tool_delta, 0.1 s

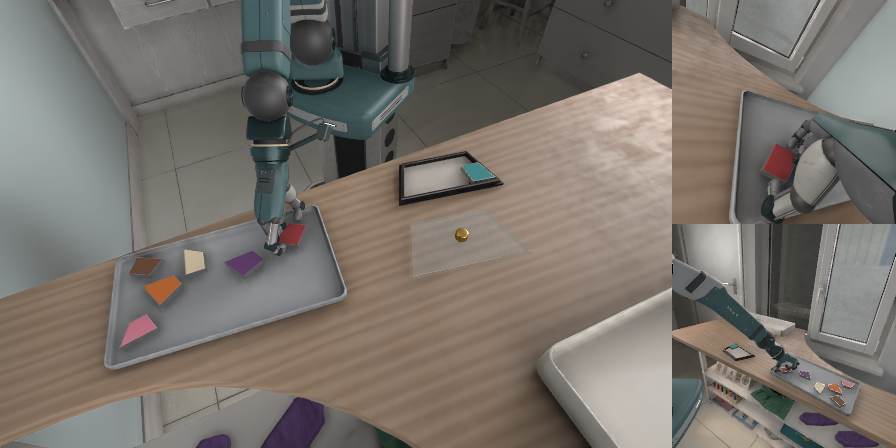R -126 520 393, 16 99 -6, -32 0 -95, 34, tips 16 14 108, 15 83 110, 6 43 74. Base. Camera 530, -7 78 62, 100 9 0

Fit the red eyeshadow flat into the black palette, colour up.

R500500500500500500499t500499501i500497500m500500500 B500500500
